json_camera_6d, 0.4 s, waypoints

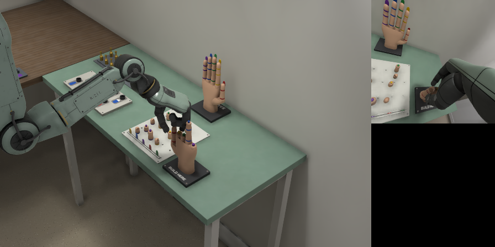R -35 11 1521, 0 80 60, 99 -6 8, 16, tips 19 32 148, 20 81 150, 8 53 89, -13 48 80. Base. Camera 1066, 0 -80 -60
{"arm": {"position": [-0.035, 0.011, 1.521], "rotation": [-0.104, -0.601, 0.792, 0.995, -0.064, 0.082], "gripper": 0.016, "thumb": [0.019, 0.032, 0.148], "index": [0.020, 0.081, 0.150], "middle": [0.008, 0.053, 0.089], "ring": [-0.013, 0.048, 0.080]}, "base": [0.000, 0.000, 0.000]}

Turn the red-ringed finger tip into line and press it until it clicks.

{"arm": {"position": [-0.035, 0.011, 1.521], "rotation": [-0.103, -0.602, 0.792, 0.995, -0.062, 0.082], "gripper": 0.008, "thumb": [0.019, 0.036, 0.148], "index": [0.021, 0.074, 0.150], "middle": [0.008, 0.052, 0.089], "ring": [-0.013, 0.048, 0.080]}, "base": [0.000, 0.000, -0.001]}
